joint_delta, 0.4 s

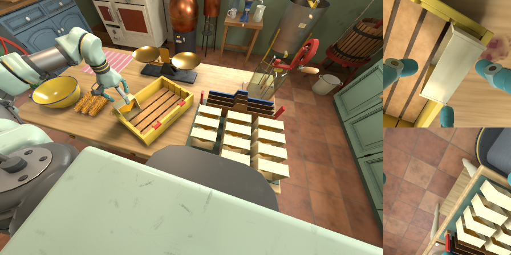R joints 130 87 -96 119 -144 164 53, 291 -459 1138, 0 0 -100, 0 100 0, 142, tips 0 -82 147, 71 41 147, -71 41 147. L joints 71 80 -72 105 -128 108 117, 401 479 946, 1 -1 -100, -60 80 -1, 74, tips 0 44 146, 39 -23 146, -39 -22 146. Torso joints 383. Base. Head 18 59. Camera 88 22 1402, 48 16 -86, 31 -95 0

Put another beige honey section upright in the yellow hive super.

Rt500500500m500500500 L545433488678477566593501t500500500i501500500m500500500
